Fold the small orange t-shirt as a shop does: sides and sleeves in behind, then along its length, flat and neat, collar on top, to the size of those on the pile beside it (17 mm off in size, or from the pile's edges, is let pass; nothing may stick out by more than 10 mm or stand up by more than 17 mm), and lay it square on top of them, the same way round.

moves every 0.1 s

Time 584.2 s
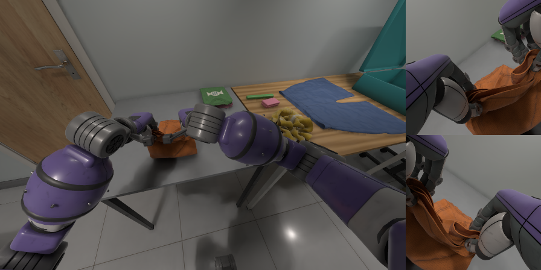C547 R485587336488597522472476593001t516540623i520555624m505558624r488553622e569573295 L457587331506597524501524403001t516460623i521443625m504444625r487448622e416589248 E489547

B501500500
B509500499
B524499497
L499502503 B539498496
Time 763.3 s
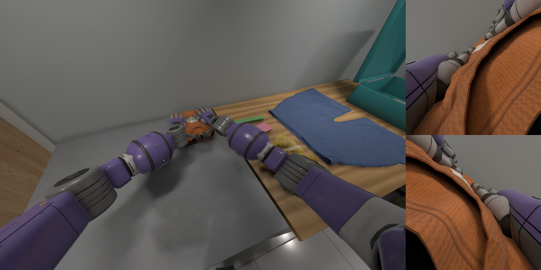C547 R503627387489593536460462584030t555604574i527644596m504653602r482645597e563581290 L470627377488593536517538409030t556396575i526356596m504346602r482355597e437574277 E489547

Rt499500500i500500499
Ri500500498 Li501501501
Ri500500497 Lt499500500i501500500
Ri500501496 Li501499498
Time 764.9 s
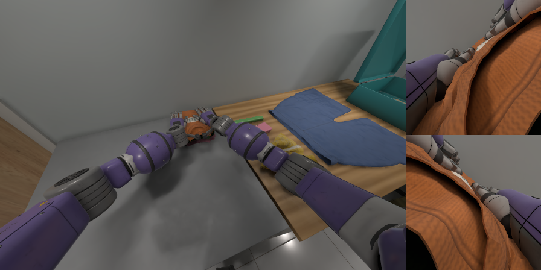C547 R503627387489593536460462584030t556604574i527644597m504653602r482645597e563581290 L470627377488593536517538409031t556396574i527354592m504346602r482355597e437574277 E489547

Li499503506
Rt499500500 Li500502504
Ri500499500 Lt499500500
hold
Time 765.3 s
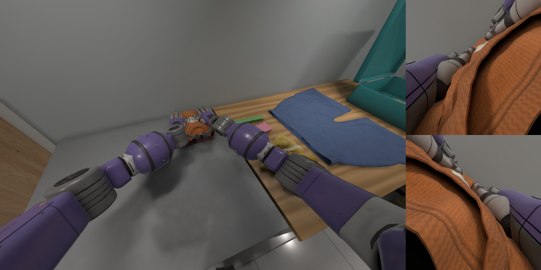C547 R503627387489593536460462584029t555604574i527643597m504653602r482645597e563581290 L470627377488593536517538409030t556396574i527356596m504346602r482355597e437574277 E489547

hold
Rt501500500
Li500501500
hold
hold
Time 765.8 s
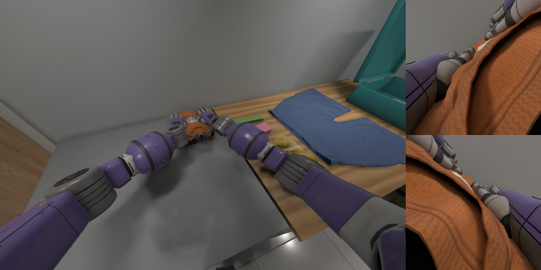C547 R503627387489593536460463584029t556604574i527643596m504653602r482645597e563581290 L470627377488593536517538409029t555396574i527357596m504346602r482355597e437574277 E489547

hold
R500500500i500500501 L500499500
R500498500 L500498500
R500496500 L500496500
R500494500 L500494500t499500501
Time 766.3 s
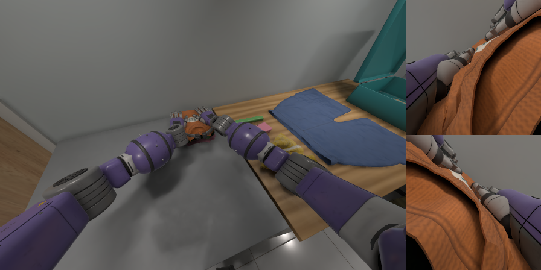C547 R503627386489593536460463584029t556604574i527643597m504653602r482645597e564581291 L470626376488593536517538409029t555396574i527357596m504346602r482355597e437574277 E489547

R500492500 L500492500
R500490500 L500490500t500500501
R500489500 L500489500t501500500
R501489500501500501500 L500489500501500500500
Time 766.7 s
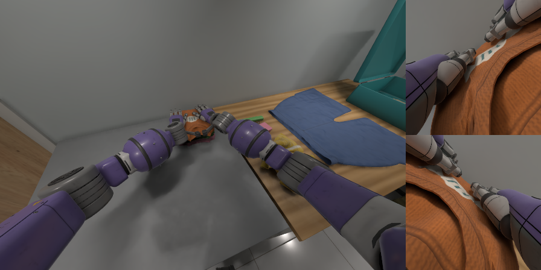C547 R502623386489593536460463584029t556604574i527643597m504653602r482644597e565580291 L470622376488593536517538409029t555396575i527357596m504346602r482355597e435573277 E489547

R501489500 L500489500t501500499
R500488500 L500488500t502500499
R500488500 L500488499t501500500
R501489499 L500489499t499500500
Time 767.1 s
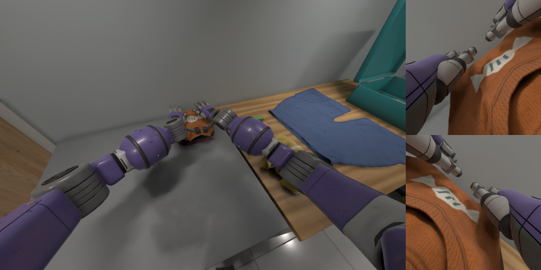C547 R503618386488592537461462583029t556604574i527643597m504653602r482644597e567579291 L470617376488592537517538409030t557397574i527357596m504346602r482355597e433572277 E489547

R502489498 L500489497
R504488496500499499500 L499488494500501500500
R506486493 L499487490
R508486490500499500500 L499486487500501500500e486495497
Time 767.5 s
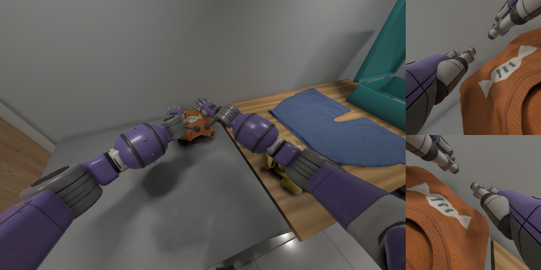C547 R504612385488592537459462583029t556604574i527643597m504653602r482644597e570578291 L470612374488592537516539409029t555396574i527357596m504346602r482355597e430571276 E489547

R511487488500499500500 L499486484499501501500
R512488486499499499500 L499487482499501501500
R512489485499499499500 L500490481499502500500
R512491486499498499500 L499492482499502500500
